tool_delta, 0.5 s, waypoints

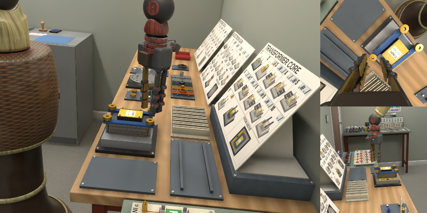R 2 356 807, -1 100 0, -72 0 69, 34. Base. Camera 498, 4 41 91, 100 -9 0

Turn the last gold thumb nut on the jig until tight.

R544570453500500500563 B500500500
